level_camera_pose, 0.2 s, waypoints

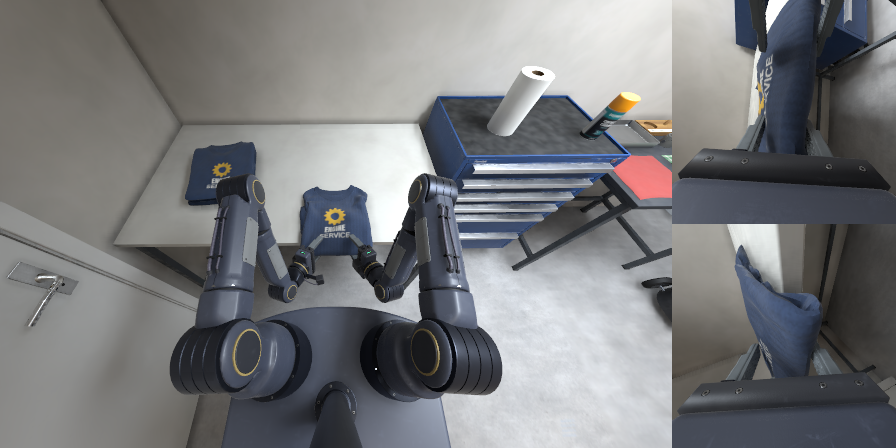R 60 755 387, -45 31 84, 0 94 -35, 70. L -61 754 387, 46 30 84, 0 94 -34, 53. Base. Head 0 57. Camera 1587, 0 84 54, 100 0 0
R515689347455531584500594465070 L485689347546530584500594466053 B500500500 E500500

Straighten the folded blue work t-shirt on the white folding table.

R515688346455531584500594465048 L485688347546531584500594466047
